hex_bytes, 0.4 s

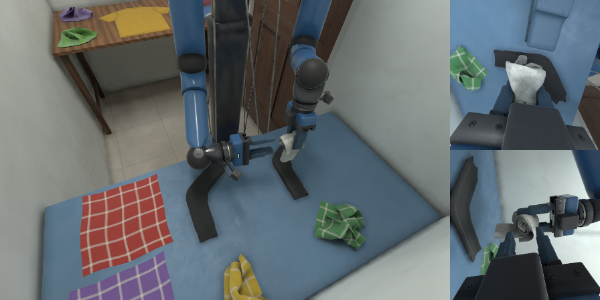R 153 537 434, 97 -2 23, -7 -97 22, 39. L 235 539 452, 4 99 -17, -23 17 96, 37. Base. Camera 1444, 2 79 61, 100 -2 0

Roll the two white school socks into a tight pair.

8037FE7B58008008009488008008008008008009A5800800800
